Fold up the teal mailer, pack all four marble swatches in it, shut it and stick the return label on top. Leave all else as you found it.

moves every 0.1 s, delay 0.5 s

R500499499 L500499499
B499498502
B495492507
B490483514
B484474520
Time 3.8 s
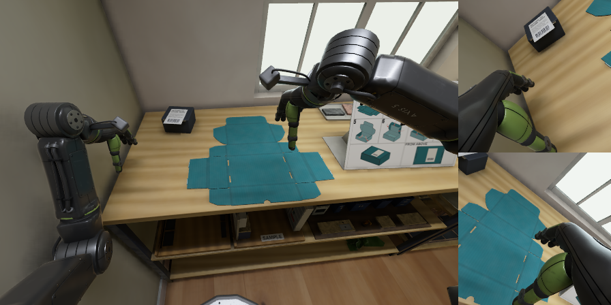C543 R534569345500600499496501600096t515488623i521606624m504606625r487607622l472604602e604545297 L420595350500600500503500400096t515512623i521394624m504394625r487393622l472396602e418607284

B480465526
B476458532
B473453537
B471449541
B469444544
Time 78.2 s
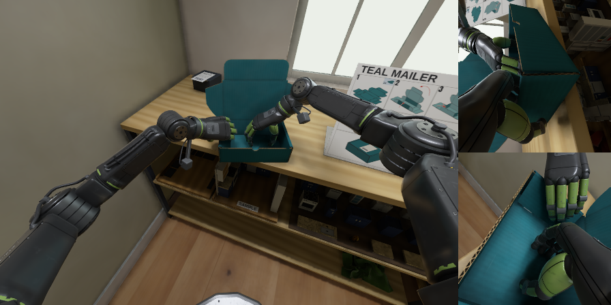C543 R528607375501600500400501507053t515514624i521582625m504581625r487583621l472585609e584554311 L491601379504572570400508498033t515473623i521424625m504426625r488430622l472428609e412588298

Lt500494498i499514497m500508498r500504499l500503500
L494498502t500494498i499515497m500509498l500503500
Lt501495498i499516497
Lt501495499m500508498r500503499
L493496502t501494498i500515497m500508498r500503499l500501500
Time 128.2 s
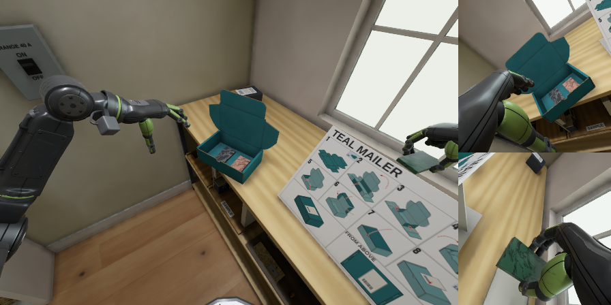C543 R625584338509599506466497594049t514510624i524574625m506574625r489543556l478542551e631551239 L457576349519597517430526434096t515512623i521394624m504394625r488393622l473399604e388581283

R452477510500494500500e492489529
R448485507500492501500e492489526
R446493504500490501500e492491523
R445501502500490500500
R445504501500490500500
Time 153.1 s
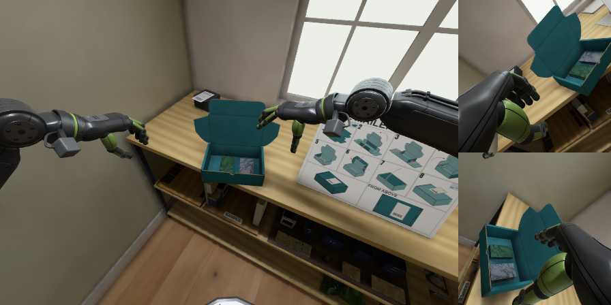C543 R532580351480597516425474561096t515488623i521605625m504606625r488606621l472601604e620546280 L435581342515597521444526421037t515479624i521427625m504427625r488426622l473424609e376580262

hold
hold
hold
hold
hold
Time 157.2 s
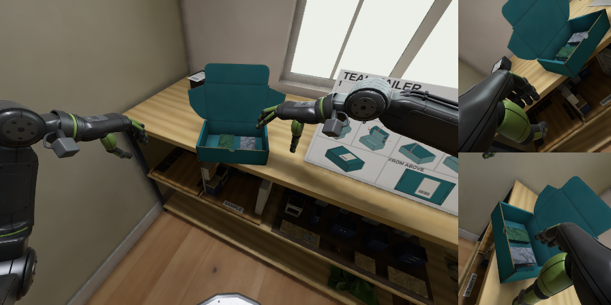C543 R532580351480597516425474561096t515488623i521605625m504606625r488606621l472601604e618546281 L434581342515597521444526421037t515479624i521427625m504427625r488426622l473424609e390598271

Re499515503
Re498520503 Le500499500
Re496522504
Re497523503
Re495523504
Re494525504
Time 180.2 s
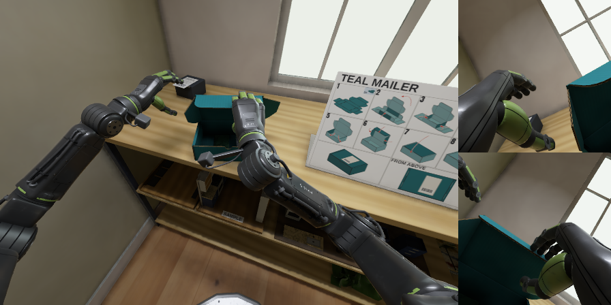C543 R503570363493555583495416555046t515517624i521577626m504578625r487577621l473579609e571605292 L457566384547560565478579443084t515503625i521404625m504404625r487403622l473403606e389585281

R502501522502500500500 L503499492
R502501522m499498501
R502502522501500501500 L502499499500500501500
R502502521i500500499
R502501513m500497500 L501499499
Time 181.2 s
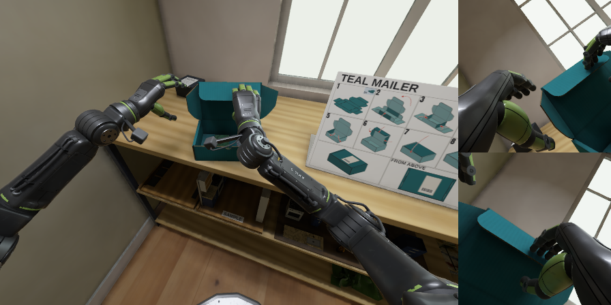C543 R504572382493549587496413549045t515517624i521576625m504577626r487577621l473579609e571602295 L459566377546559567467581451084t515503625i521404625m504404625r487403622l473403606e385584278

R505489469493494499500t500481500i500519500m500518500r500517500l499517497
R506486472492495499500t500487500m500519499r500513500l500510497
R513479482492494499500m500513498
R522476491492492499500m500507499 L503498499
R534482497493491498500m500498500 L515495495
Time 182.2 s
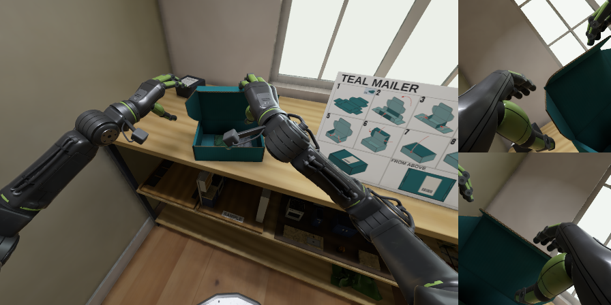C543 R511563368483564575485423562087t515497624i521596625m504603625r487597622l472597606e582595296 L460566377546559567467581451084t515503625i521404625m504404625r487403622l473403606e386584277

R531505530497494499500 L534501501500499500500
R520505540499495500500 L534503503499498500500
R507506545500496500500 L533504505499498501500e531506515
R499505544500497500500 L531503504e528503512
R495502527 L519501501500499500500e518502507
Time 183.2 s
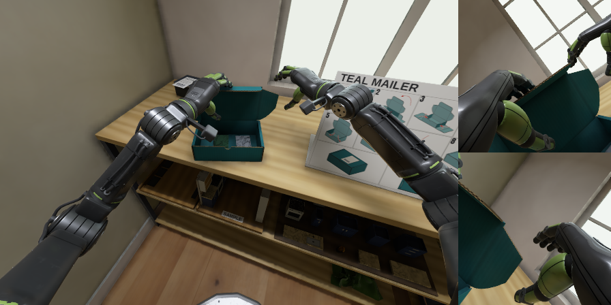C543 R543568396470572563469430565084t515497624i521596625m504597625r487597622l472597606e605575290 L495565375540562567469579447084t515503625i521404625m504404625r487403622l473403606e416596292

L498499500
L497499500
hold
hold
L499499499
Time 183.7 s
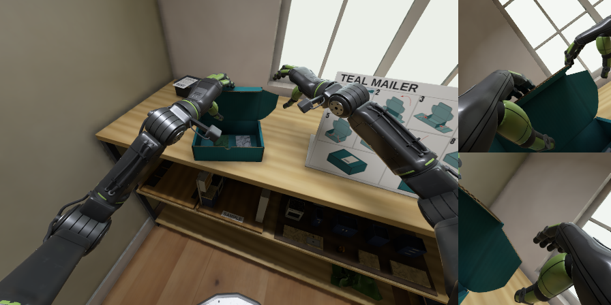C543 R542568396470572563469430565084t515497624i521596625m504597625r487597622l472597606e605576291 L496565375540562567469579447084t515503625i521404625m504404625r487403622l473403606e416597293

hold
R498499502 L500500500
R497499510 L502503504
R495500517 L504506508
R495500521500501500500 L504506509
R494501520500501501500 L502506508
R489504516499501504500 L501504510i500502500
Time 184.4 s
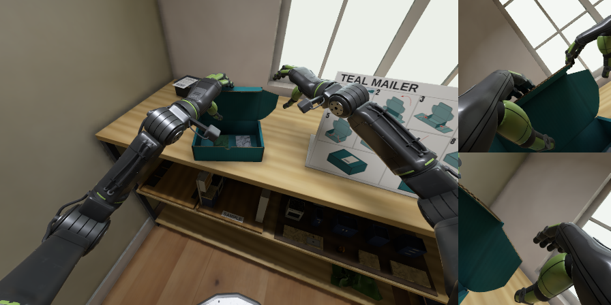C543 R542568396470572563469430565084t515497624i521596625m504597625r487597622l472597606e605576291 L495565375540562567469579447084t515503625i521404625m504404625r487403622l473403606e416597293

R488505512499501506500 L500503511
R492503506 L500503507i500504501
hold
Li500505501m500503500
R500499499 Li500506501
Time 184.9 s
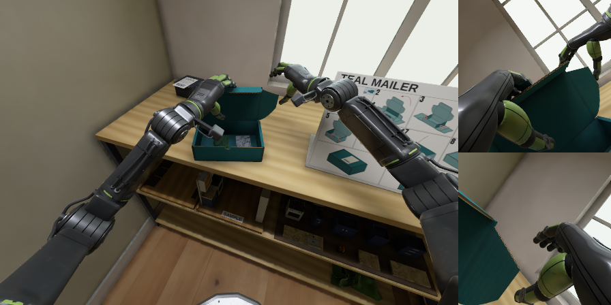C543 R540569406470572563471430566084t515497624i521596625m504597625r487597622l472597606e597575298 L497567380541561568469579447086t515503625i521401625m504402625r487403622l473403606e419596294

R500499498 Li500506501m500504500
R500499492500499503500 L500504500i500506501
R500498485500498505500 L499505500
R500498481500497506500 Li500506501
R499499480499496508500 Lm500504501
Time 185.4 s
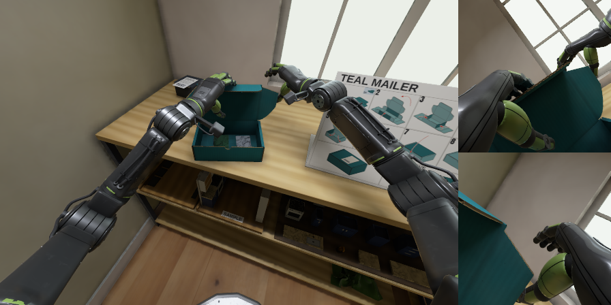C543 R537570408467571562474430566084t515497624i521596625m504597625r487597622l472597606e595576299 L497567382541561568469579448086t515503625i521401625m504402625r487403622l473403606e419596295

R497500480498498508500 Li500506501
R497499482498500508500
R497499488498501505500
Rt503499500
hold
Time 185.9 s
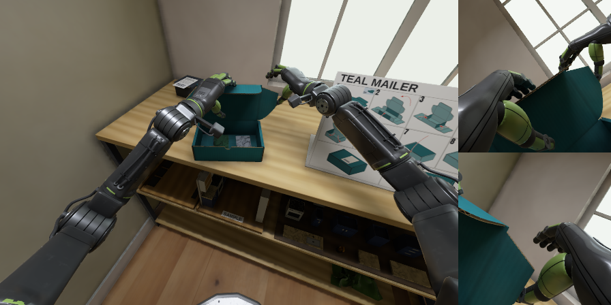C543 R537570402460568561478428565084t515497624i521596625m504597625r487597622l472597606e599579294 L497567382541560568469580448085t515503625i521403625m504403625r487403622l473403606e419596295

R499498499t504498500
hold
R500498503t504498500 L500500498
R501498506t504498500 L500496494
Rt504499500 L500495488
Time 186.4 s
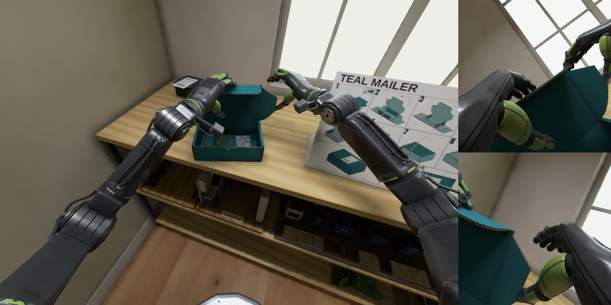C543 R536570396453566559484428567083t513498624i521596625m504597625r487597622l472597606e600583291 L497567382541560568469580448084t515503625i521404625m504403625r487403622l473403606e419596295

R499499500 L499497484i500503501
L499502487i500501501m500499500
Rt502501500 L499505493m500498500
R498499495 L499506499i500499500m500497500
R497499492500501501500 L499506502
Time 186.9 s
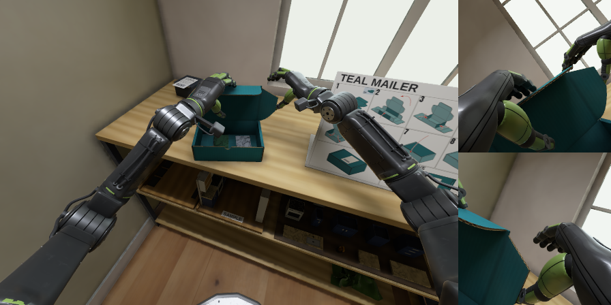C543 R536570398453566559484428568086t515496624i521596625m504597625r487597622l472597606e600581292 L497566380541561568469579447081t515503625i521407626m504406626r487403622l473403606e419596294

R495500488499502503500t501501500 L499505502i500501500
R494501486498504505500
R496501490 Li500503500m500501500
R498500496499502502500 Lm500502500
L500503501
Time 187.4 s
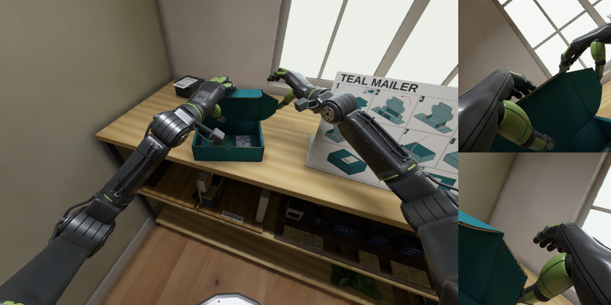C543 R536570396453566559485428567084t516497624i521596625m504597625r487597622l472597606e600582291 L497567377541561568469579448085t515503625i521404626m504403626r487403622l473403606e418598292

R499499499500500500500t502498500
Lm500502500
Li499504501
R498499498 Lm500503500
R497501495500503503500t502498500 L499504502
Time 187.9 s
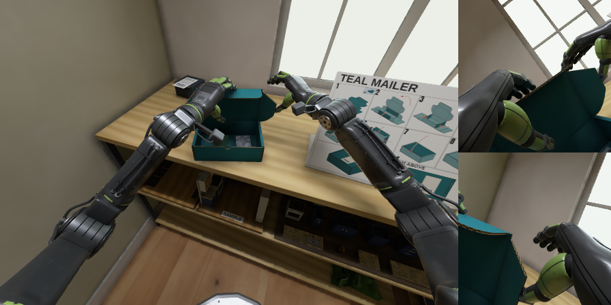C543 R535571393452564560491429569083t515499624i521596625m504597625r487597622l472597606e599587289 L497568377541561568469579448085t515503625i521403625m504402625r487403622l473403606e418599292

R495503492500505506500 L499504504
R495502490498508507500e487521495 L499504506i500504500
R495499491496510506500e484519498 L499503508
R492498493496508505500t503496500 L499503508
R489499495497506504500 L499503506m500504501
R487499496t503496499 Li500505501
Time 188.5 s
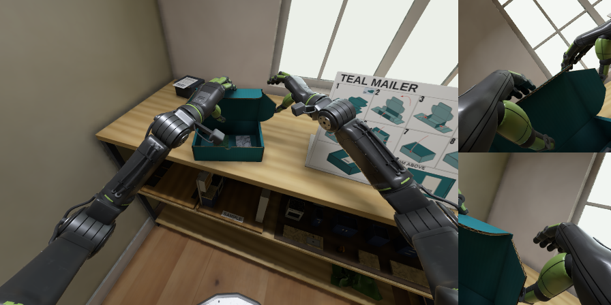C543 R534571392452563561493428569083t515498624i521596625m504597625r487597622l472597606e598589289 L497568377541561568469580448085t515503625i521403625m504403625r487403622l473403606e418599292

R486499497 L499504502
R486499498500501500500
R486499499
R487499501t503498500
R489499502 Li500506502m500505501
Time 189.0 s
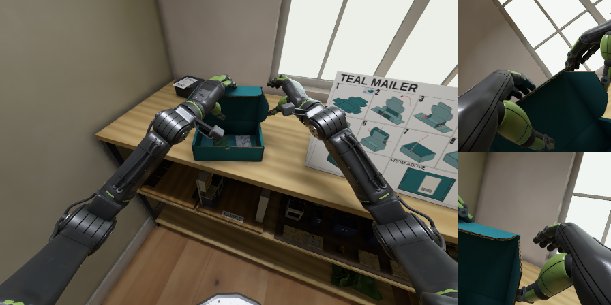C543 R530571389455562564510432572084t515498625i521596625m504597625r487597622l472597606e589599289 L497567380541560568469580448085t515503625i521403625m504403625r487403622l473403606e419597294

hold
R497500500t503500500
Li499506501
Rt503500500 Lm500505500
R500499499t503495500i500504500m500504500r500505500l500504498
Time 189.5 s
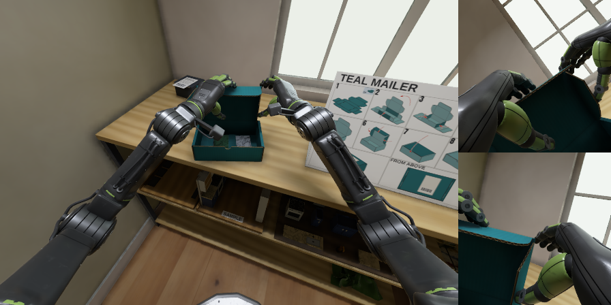C543 R524571389455562565511432572086t515495624i521596625m504597625r487597622l472597606e583600291 L497567381541560568469580448085t515503625i521403625m504403625r487403622l473403606e419597294

R505497498501499495500t503489498i500507500m500510500r500510500l499507496 L500503501
R511495496503498490500t503488497m500509500 L499501501i500505500m500505500
R513493498505495488500t502491497i500505499l500504498 L498498497m500505500
R511493500506491489500l501500500 L494494493t500505500i500498501m500498501r500494500l500496498
R506493501507489489500t500498499l501500500 L480492492499500501500t500509498i499492499m500492500r500492500l499493496
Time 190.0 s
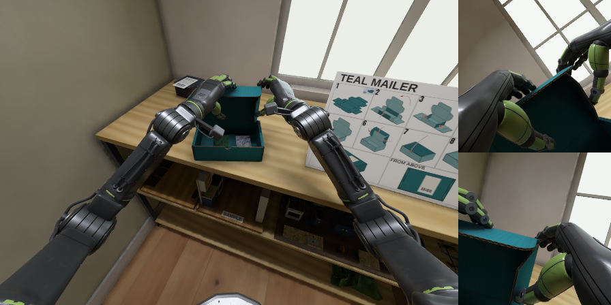C543 R523571389455562565511432572085t515496624i521596625m504597625r487597622l472597606e583600291 L497567381541560568469580448085t515503625i521404626m504403626r487403622l473403606e419597294

R501493500507488488500t501501500 L465491492499501501500i499491498m500489500r500493500
R495494498508488488500t502502500l499501500 L457494494499502501500i500493498r500495500
R493495496507489489500t500504502 L455497496499502500500i501495499m500496500
R495497497505493493500t498504502 L456501499499502500500t500501500
R498498499t498504502 L458503502499502501500
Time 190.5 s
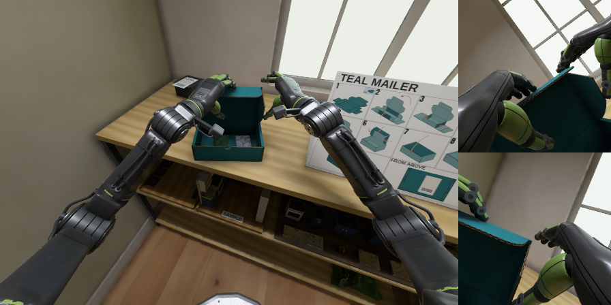C543 R528569388460564565494427568096t517483621i521605624m504606625r487607622l472604602e592594290 L496566379541561568469579447084t515505625i521405626m504405626r487402622l473402605e418596294

L461506509499502501500
Rt499501500 L465506517
L487502528500501500500
L512495535500502500500
R500500499500501500500 L522495522
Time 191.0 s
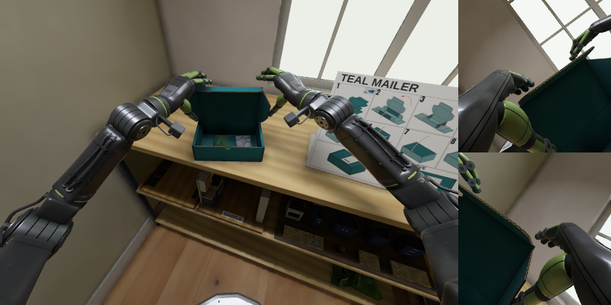C543 R528567388460564566467423555096t517485622i521606624m504606625r487607622l472604603e602582290 L476565377542563565466578447096t515512623i521394624m504394626r487393622l472396602e399590287

R499500498500502500500t501501501 L519498503500499500500
R492499496 L515500493500498500500
R487498496 L514499493
R486498498 L514498497
R487498501 L514498499
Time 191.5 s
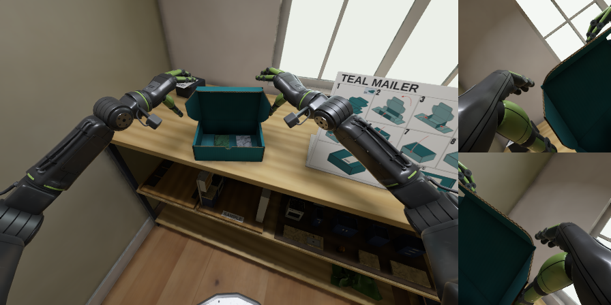C543 R527568388460564566467423555096t515487622i521606624m504606625r487607622l472604603e602583290 L467566391544564563464577447096t515512623i521394624m504394626r487393622l472396602e396580290

R488498502 L512498501
R489498502 L511498501t501498501
R493499501t502502501 L507498501t502498501
R497499500
hold
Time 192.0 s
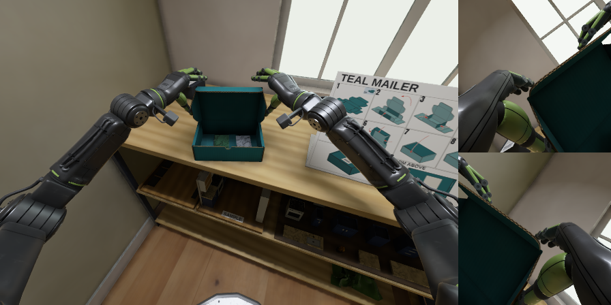C543 R522568388461564566467423555096t514487623i521606624m504606625r487607622l472604603e597585293 L474566389542564564464577447096t514513623i521394624m504394626r487393622l472396602e401584292

Rt502502501 Lt502497501
R499500499t501506502i500496501m500495500r500495500l500496502 L500500499501500500500t501494502i500504501m500504499r500505500l501503502
R499509497504500499500t501513502i500488501m500488500r500488500l501490505 L500508497505500501500t501487502i500512501m500512500r500512500l501508505
R499518494510500497500i500486501m500488500r500489500l500490505 L501518495510499503500i500514501
R499518490513501497500t501512500i500488500m500488500r500489500l500495502 L502518490513499502500t500487500i500512500m500512500r500511500l500506503
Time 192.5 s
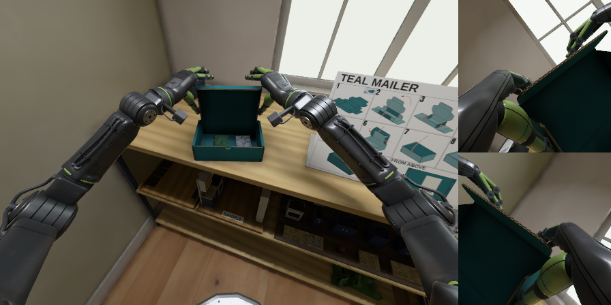C543 R519567389461564566467423555096t514487623i521606624m504606625r487607622l472604603e594586294 L478566390542565564464576446096t514513623i521394624m504394626r487393622l472396602e404584294

R498512486514501499500t501503501i500499501m500501500r500496500l500499500 L503512485514500501500t500497501i500500501m499500500r500505500l500504502
R499510484512500499500t500506502i500498501m500503500 L501510484512500500500t501494502i500501501m500498500
R501509484510500499500t501512501i500491501m500497500r500496500l500497501 L500509484510500500500t502489501i500509501m500503500r500505500l500506502
R502509484t502512500i500488500r500495500l500496502 L499509483t503488500i500512500l500506502
R503509483502500500500t502511500i500489501 L497509483t503489500i500511500
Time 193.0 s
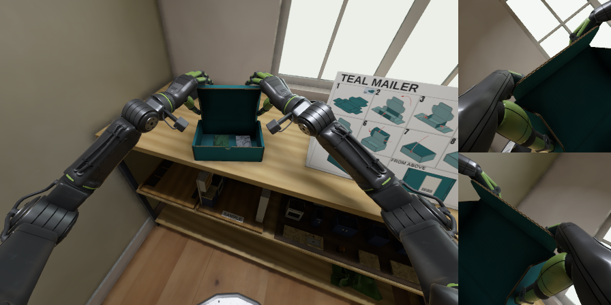C543 R519571387463559572465420548082t515497625i521595625m504595625r487595622l472593608e594593290 L478570389540559570462580454082t515503624i521406625m504405626r487404622l473403606e404591290

R504509483t502508500i500491501m500498500 L495509483t502492500i500508500m500502500
R506508483t502510499i500491500m500496499r500497500l500496500 L494508483t501490500i500508500m500504500r500504500l500503500
R509508483t502510499r500497500 L491507483t501489499i500507500m500505500l500504500
R510507484499500500500t502512499i500491499m500494500r500495500l500495500 L489507484t502487498i500508499m500507499r500506500l500505500
R507504489t502515498i500490499m500491500r500492500l500493500 L492504490t502487498i500509499m500508499r500507500l500507500
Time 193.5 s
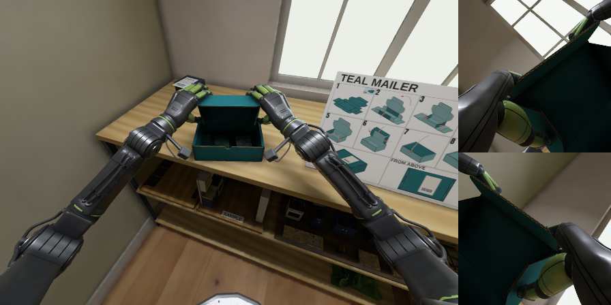C543 R519575380464547581464413534071t513505625i521592625m504591625r487588622l473591609e593602282 L478574381540546579463587468071t514495625i521409626m504410625r487412622l473410609e404601282

Rt501510498m500491500r500491500l500492500 Lm500508499r500509500l500508500
Rt501505499i500493500m500493500r500491500l500492500 L500499499t501496500m500506500r500508500l500508500
Rt501501500m500495500r500492500l500493500 Lt500499500i500504500m500504500r500507500l500506500
Rt501499501 Lt500501500m500503500r500505500l500505500
Rt501499500r500496500l500497500 L495491500496499501500l500502500
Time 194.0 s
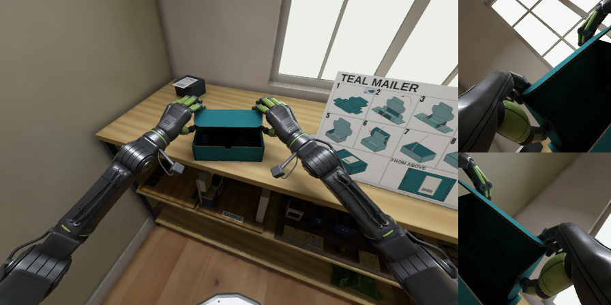C543 R523580371464547580464413535048t515519624i521579625m504584625r487583622l473584609e597606272 L473579372540547579462587468046t515481624i521422625m504418625r487418622l473417609e399605273

Rt501498500i500497499 L485478500489496502500t501502500i500501500m500499501r500498500l500498500
Rt501498500r500499500 L484466493484494503500t501504500i500497500m500497500r500493500l500493500e484470516
R500500499t501498501i500498500 L492462483483494504500t500505500i500495500m500497500r500493500l500493500e489469520
Rm500501500 L504465479483494504500m500498500e501472527
Rt501498500 L515472482483494504500
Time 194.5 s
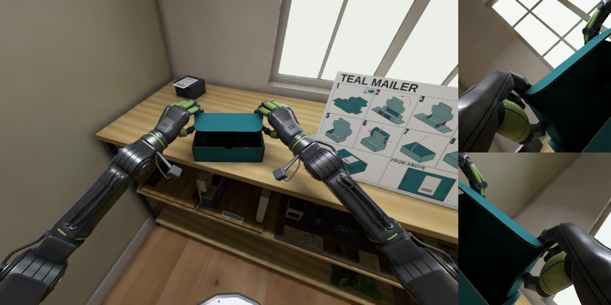C543 R523580371464547580464413535037t514523624i521575626m504574625r487570622l473572609e597606272 L473579372540547578462587467038t514479624i521426625m504426624r487430622l473428609e398603273

Rt501498500 L527482489482494504500
L538493497482493505500
L546500501482493505500
L548502503483494504500
L548505502487495503500
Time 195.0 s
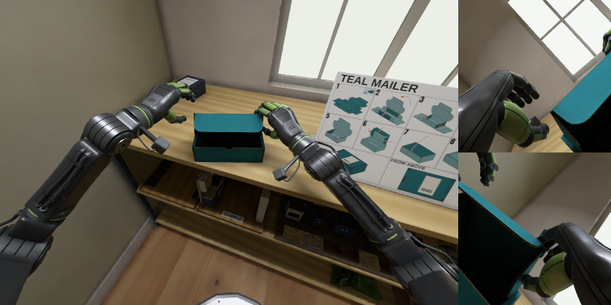C543 R523581371464547580464413535039t514521624i521576626m504574625r487569622l473572609e597606272 L468565367530568567462573443045t515483624i521423625m504423625r487423622l473421609e394592282

L549510501493497502500
Rt501496501i500501500m500502501r500503500l499502500 L538514501497500501500
Rt501487502i500511502m500513502r500515502l499514500 L518515502498500501500
R500499503498499498500t501478501i500519501m500522501r500526501l499524497 L503512502498500501500
R505500510493496493500t501477499i500519500m500521500r500529499l499524495 L498506501
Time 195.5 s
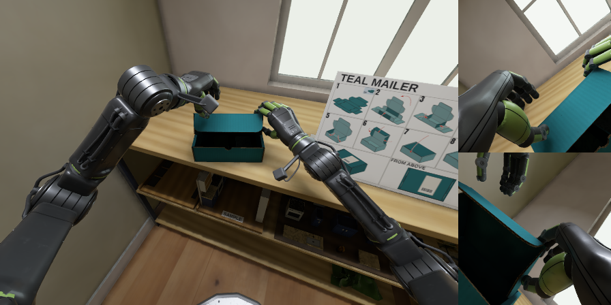C543 R523581371464547580464413535040t514520624i521576626m504574625r487569622l473572609e597606272 L488562364517589543465547418046t515484624i521422625m504423625r487423622l473421609e416579303

R510501515489494490500i500515498m500515498l501514495 L498504500t500501501
R514501517487494489500l501507497 L498504500
R512501517487494489500 L499503499
R509501517487494489500 L498503499
R504502517487494489500 L498503499
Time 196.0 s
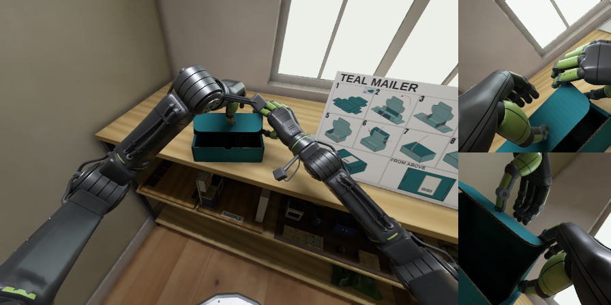C543 R523581371464549579463414536066t515507626i521587628m504587627r487584624l472586609e598605272 L504568365513592536466538414045t515483624i521422625m504423625r487423622l473421609e430578307

R499503517487494490500 L498503499
R494504517487495490500e483464526 L499502499
R492504517488495489500e478478525 L499502499
R491503517488494489500e472487527 L499502498
R490504517487493489500 L499502498
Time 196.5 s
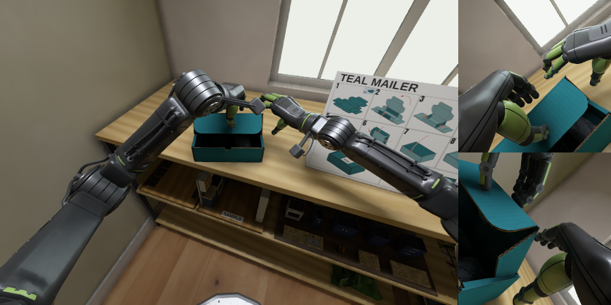C543 R530584381469574560442436549095t515492624i521602625m504602625r487603622l473602604e611567287 L503571365513593535466538414046t515484625i521422625m504423625r487423622l473421609e429579306

R489509515488494490500 L499503499
R488515513491496493500 L500502499
R487525505494497495500 L500503498
R485533493 L500503498
R487528488 L499506500i500501500e496501498
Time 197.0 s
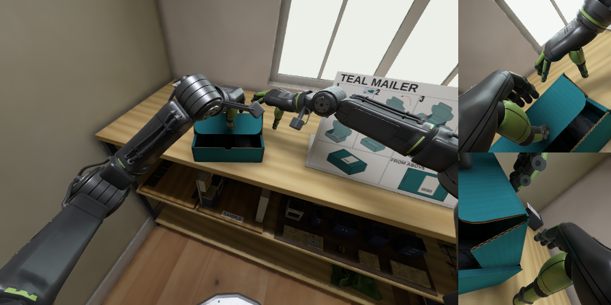C543 R529587389479589540427458555095t515492624i521602625m504602625r487603622l473602604e603555298 L503572365513593535466538414046t515484625i521422625m504423625r487423622l473421609e429580306

R493513492 L500512502
L499515505
L499515507t501499499
L499514506i500502500
L499515502t500498500i500502501
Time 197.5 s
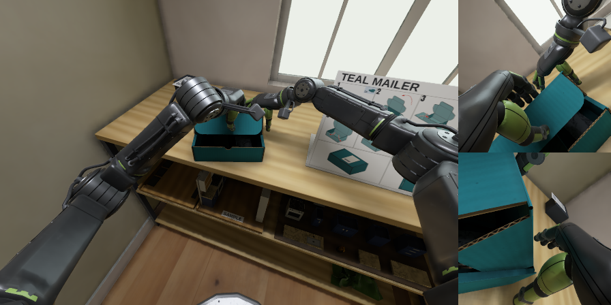C543 R523598393487596524419476553095t515492624i521602625m504602625r487603622l473602604e590557306 L504573364513593535466538414047t515484625i521422625m504423625r487423622l473421609e429581305

L499515498t500498500i500501500r500503500l500503500
L499513496t500493500i500502500m500501500r500505500l500505500
Ri501500500 L499511495t500490499i500503499
L499509494i500503500
L499508495495500502500t500496500i500502500r500499500l500499500
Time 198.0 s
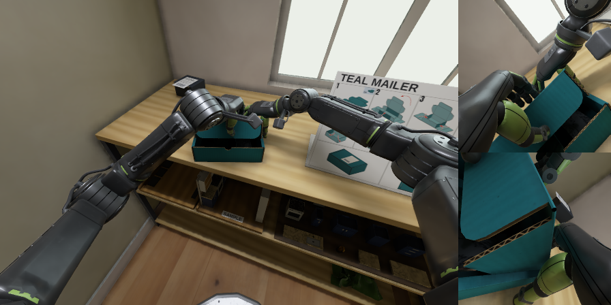C543 R521602391487596525419475554096t515492624i520602625m504602625r487603622l473602604e590559306 L504581367513593535466538414048t515486624i521423625m504423625r487423622l473421609e427585303

Ri502500500 L499507495488500504500t500503500i500501500m500501500r500498500
L500506494484500506500t499505500i500498500m500499500r500496500l500496500
L499507492485500506500t499506500i500496500m500497500r500494500l500494500
L499508491489500504500t499508500i500492500m500492500r500486500l500488500
L498510490t500506500i500492500m500493500
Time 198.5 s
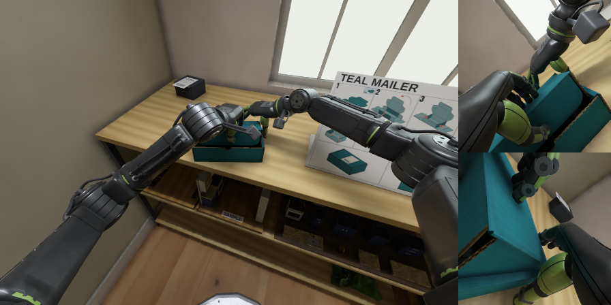C543 R521602391487596525419475554096t515492624i520602625m504602625r487603622l473602604e590559306 L504586365514592536466539414047t516484624i521422625m504422625r487427622l473425609e426588302

L498511490t500503500m501495500r500493499
Ri501501499 L498512492i500499500l500498500
Ri501501499 L499510495i500501500
Ri501501499 Lm501503500
R503489502i501502498 L500490498m500504500
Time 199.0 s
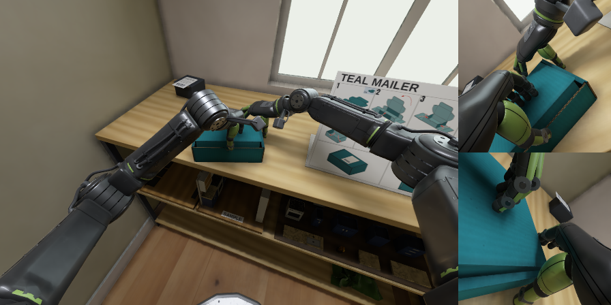C543 R521602391487596525419475554095t515492624i521602626m504602625r487603622l473602604e590559306 L503590361506599515464516408060t515491624i521416625m504415625r487419622l473417610e430584304

R509469507i501503498 L500467499m500506500e504477511
R509462508 L499460500e503469514
R504477503i500503499 L499476498m500501500e500481508
hold
hold
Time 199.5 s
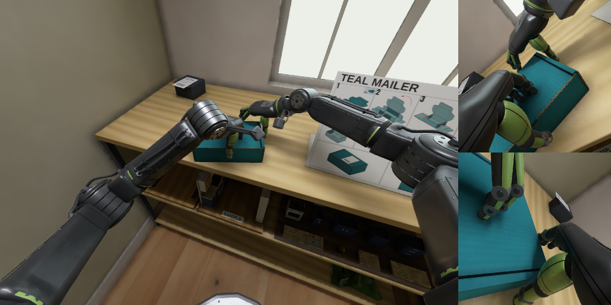C543 R521602391487596525419475554095t515491624i521601626m504602625r487603622l473602604e590559306 L503594358506599515464516408069t515494624i521412625m504407625r487412621l473412610e429587303

hold
L499499500500500500500
L499499499
R498499499
hold
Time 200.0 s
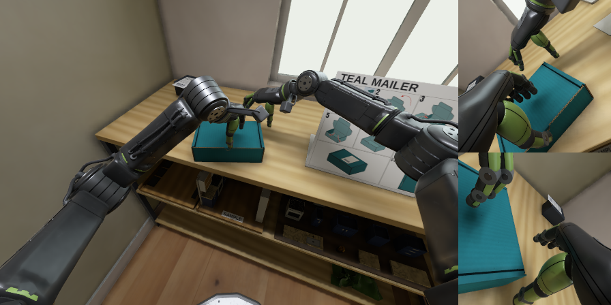C543 R524591394487596525419475553094t515491624i521600626m504602625r487603622l473602604e590554306 L503583358505599514464515408067t515494624i521412625m504413625r487412621l473412610e430578307

hold
hold
R500478492499501501500t500512500i500493499m500487500r500488500l500492504 L493481497501503500500t500488500i500512500m500512500r500512500l499509500e491486503
R502460484498502501500 L484466494502505499500e479475504
R505458470499502502500t500510500i500492499m500487501r500489500l500491504 L469470488502506498500t500489500i500512500m500512500r500512500l500508499
